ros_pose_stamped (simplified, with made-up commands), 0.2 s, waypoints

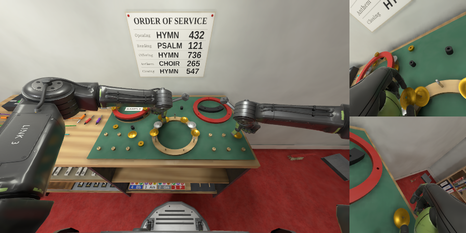R 454 -319 45, 1 1 -100, 49 -87 -1, 30, tips 16 16 107, 16 78 107, 6 44 74, -10 40 66, -21 39 60. L 543 68 55, -1 1 -100, -92 -38 1, 23, tips 17 -21 106, 17 -72 108, 6 -45 65, -10 -42 57, -21 -41 52. Base. Head 0 46. Camera 104 -2 514, 70 0 -72, 0 -100 0
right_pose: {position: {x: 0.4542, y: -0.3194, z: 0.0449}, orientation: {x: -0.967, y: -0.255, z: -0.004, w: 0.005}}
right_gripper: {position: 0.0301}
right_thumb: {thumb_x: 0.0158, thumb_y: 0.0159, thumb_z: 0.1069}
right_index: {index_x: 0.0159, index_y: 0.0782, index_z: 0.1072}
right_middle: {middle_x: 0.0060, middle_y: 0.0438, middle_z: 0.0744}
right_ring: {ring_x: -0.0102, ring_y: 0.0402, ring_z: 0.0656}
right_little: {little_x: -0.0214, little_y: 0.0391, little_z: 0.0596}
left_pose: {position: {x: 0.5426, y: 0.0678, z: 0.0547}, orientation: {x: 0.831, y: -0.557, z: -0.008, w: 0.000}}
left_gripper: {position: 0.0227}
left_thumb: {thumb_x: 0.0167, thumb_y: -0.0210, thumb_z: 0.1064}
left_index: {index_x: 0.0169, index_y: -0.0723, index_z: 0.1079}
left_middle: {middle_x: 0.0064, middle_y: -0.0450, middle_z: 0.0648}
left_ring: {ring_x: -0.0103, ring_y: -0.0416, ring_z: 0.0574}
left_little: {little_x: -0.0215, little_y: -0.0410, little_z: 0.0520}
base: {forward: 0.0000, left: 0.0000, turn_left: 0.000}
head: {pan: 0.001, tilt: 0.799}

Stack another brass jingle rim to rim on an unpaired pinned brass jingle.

right_pose: {position: {x: 0.4542, y: -0.3214, z: 0.0429}, orientation: {x: -0.967, y: -0.255, z: -0.004, w: 0.004}}
right_gripper: {position: 0.0293}
right_thumb: {thumb_x: 0.0156, thumb_y: 0.0164, thumb_z: 0.1063}
right_index: {index_x: 0.0168, index_y: 0.0781, index_z: 0.1072}
right_middle: {middle_x: 0.0060, middle_y: 0.0438, middle_z: 0.0745}
right_ring: {ring_x: -0.0103, ring_y: 0.0401, ring_z: 0.0656}
right_little: {little_x: -0.0218, little_y: 0.0404, little_z: 0.0582}
left_pose: {position: {x: 0.5506, y: 0.0519, z: 0.0507}, orientation: {x: 0.842, y: -0.539, z: -0.005, w: -0.002}}
left_gripper: {position: 0.0075}
left_thumb: {thumb_x: 0.0169, thumb_y: -0.0245, thumb_z: 0.1056}
left_index: {index_x: 0.0171, index_y: -0.0689, index_z: 0.1067}
left_middle: {middle_x: 0.0065, middle_y: -0.0439, middle_z: 0.0662}
left_ring: {ring_x: -0.0096, ring_y: -0.0410, ring_z: 0.0575}
left_little: {little_x: -0.0209, little_y: -0.0410, little_z: 0.0523}
base: {forward: -0.0008, left: 0.0004, turn_left: 0.001}
